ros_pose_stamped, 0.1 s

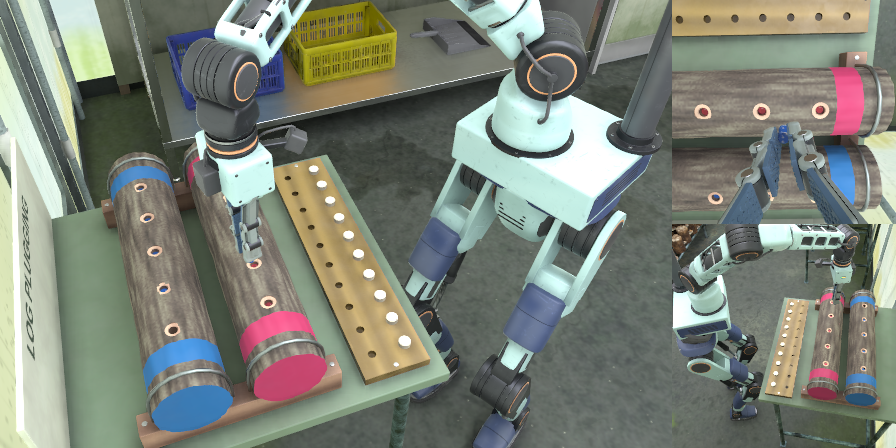R 549 -123 213, 0 0 -100, 16 99 0, 11. Base. Camera 893 420 887, -49 -51 -71, -72 69 0
pose: {position: {x: 0.5494, y: -0.1226, z: 0.2128}, orientation: {x: -0.082, y: -0.997, z: 0.000, w: 0.002}}
gripper: {position: 0.0105}
base: {forward: 0.0000, left: 0.0000, turn_left: 0.000}

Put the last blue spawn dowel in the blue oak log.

pose: {position: {x: 0.6013, y: -0.1245, z: 0.2118}, orientation: {x: -0.126, y: -0.992, z: 0.002, w: -0.004}}
gripper: {position: 0.0079}
